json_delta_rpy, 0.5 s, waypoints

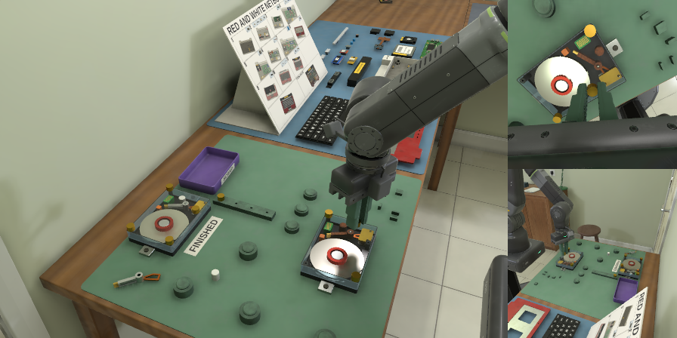R 410 -31 73, 0 0 -100, -48 -88 0, 13. Base. Camera 320 574 616, 35 -73 -59, -91 -42 -2

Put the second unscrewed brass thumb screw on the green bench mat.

{"arm": {"position": {"x": 111.8, "y": -6.1, "z": 4.1}, "rotation": {"roll": 0.1, "pitch": -0.3, "yaw": -58.0}, "grip": 0.00}, "base": {"forward": -0.2, "left": 0.1, "turn_left": 0.0}}
